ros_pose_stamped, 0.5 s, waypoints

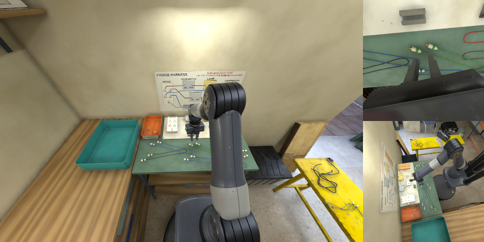R 508 68 73, -15 -4 -99, 24 -97 0, 24. Base. Head 0 45. Camera 23 154 728, 71 0 -71, 0 -100 0
pose: {position: {x: 0.5083, y: 0.0681, z: 0.0733}, orientation: {x: 0.989, y: 0.122, z: -0.079, w: 0.008}}
gripper: {position: 0.0242}
base: {forward: 0.0000, left: 0.0000, turn_left: 0.000}
head: {pan: 0.000, tilt: 0.786}

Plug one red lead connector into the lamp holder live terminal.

pose: {position: {x: 0.4658, y: -0.0649, z: 0.0516}, orientation: {x: 0.969, y: 0.158, z: -0.187, w: 0.033}}
base: {forward: 0.0000, left: 0.0001, turn_left: 0.000}
head: {pan: -0.003, tilt: 0.786}
